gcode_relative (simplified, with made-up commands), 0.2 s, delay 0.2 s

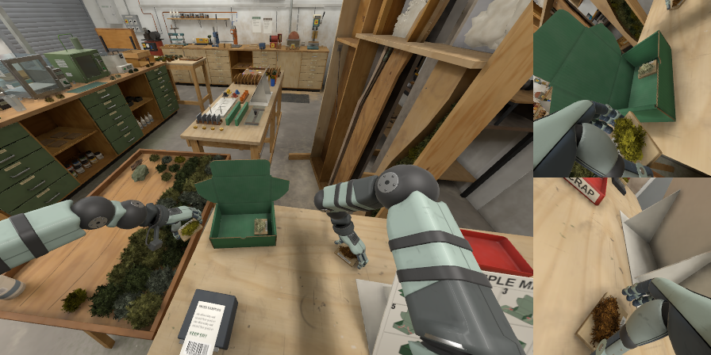R 425 -299 26, 0 -1 -100, -74 -68 1, 81, tips 12 -11 103, 18 89 104, 4 89 105, -10 90 102. L 460 264 126, 1 0 -100, -75 66 -1, 67, tips 12 1 104, 17 -79 105, 4 -79 105, -11 -79 102. Base. Head 0 43. Camera 138 1 666, 73 0 -68, 0 -100 0

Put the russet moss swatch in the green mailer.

T1 G91 G1 X-0.8 Y-0.1 Z-4.7 A0.0 B0.0 C0.0 S80.5
T2 G91 G1 X0.0 Y0.0 Z0.0 A0.0 B0.0 C0.0 S52.4
